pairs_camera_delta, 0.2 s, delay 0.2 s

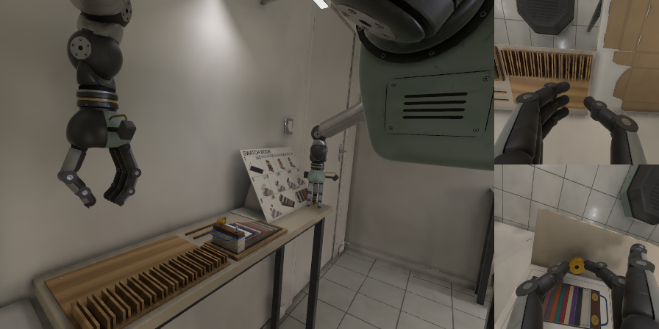R 315 166 1150, -5 99 14, -29 12 -95, 19, tips 0 -19 144, 23 86 142, 0 17 146, -23 86 142. L -253 54 429, -4 99 14, -63 8 -77, 21, tips 0 20 144, 23 -19 147, 0 -19 147, -23 -18 146. Base. Camera 1166, 5 -99 -14

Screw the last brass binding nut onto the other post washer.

R: position x=-19 y=-51 z=-35 rotation rx=+0.3 ry=-14.1 rz=-2.3 grip=-14 thumb thumb_x=+0 thumb_y=+22 thumb_z=-11 index index_x=+0 index_y=+2 index_z=-1 middle middle_x=+0 middle_y=-34 middle_z=-18 ring ring_x=+0 ring_y=-2 ring_z=+1 | L: position x=+0 y=+0 z=+0 rotation rx=+0.1 ry=+0.0 rz=+0.0 grip=+1 thumb thumb_x=+0 thumb_y=+0 thumb_z=+0 index index_x=+0 index_y=+0 index_z=+0 middle middle_x=+0 middle_y=+0 middle_z=+0 ring ring_x=+0 ring_y=+0 ring_z=+0 | base forward=+0 left=+0 turn_left=+0.0
